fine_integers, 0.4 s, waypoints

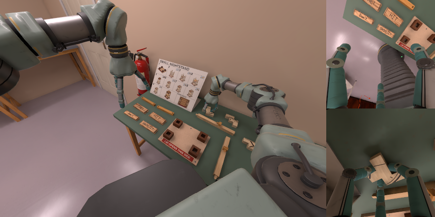R 508 -571 22, -1 0 -100, -97 26 1, 32, tips 0 -22 146, 24 14 148, -20 11 148. L 510 -52 330, 0 0 -100, 0 -100 0, 142, tips 0 82 147, 71 -41 147, -71 -41 147. Base. Camera 102 -35 605, 66 -28 -70, -39 -92 0
50825,-57121,2163,19122,-24830,-25,3238,0,-2165,14617,2415,1388,14762,-2002,1144,14794,51048,-5223,32954,-31397,0,27,14210,0,8201,14657,7109,-4106,14653,-7109,-4104,14653,0,0,0

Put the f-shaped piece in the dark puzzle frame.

50743,-56734,6862,18369,-25403,-43,1785,0,-1377,14297,1455,811,14436,-934,635,14400,51059,-5234,32945,-31407,-2,12,14210,0,8202,14656,7109,-4106,14653,-7110,-4104,14653,-4,3,0
